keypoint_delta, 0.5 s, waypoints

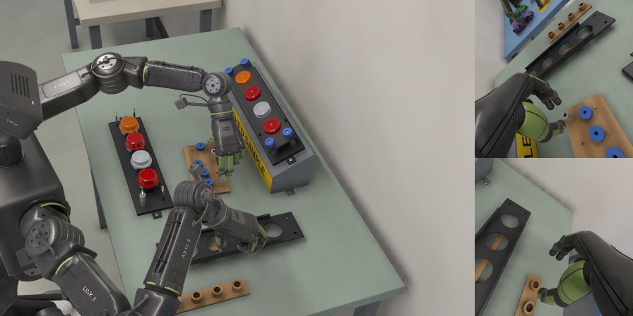R 56 1125 872, -1 100 -1, 98 1 19, 57, tips 15 10 124, 24 83 125, 6 83 125, -10 40 66, -21 39 60. L 14 1180 1179, 1 100 0, -31 0 95, 24, tips 14 -27 124, 24 -67 126, 6 -67 126, -10 -40 66, -22 -39 59. Base. Camera 1261, 3 70 72, 100 -5 0

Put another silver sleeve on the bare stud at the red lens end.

R500500500496500499505500501t500500500m500500500r500500500l501500500 L500534499504499490497499509t501495500i500506500m500506500r500500499l500500500 B500500500
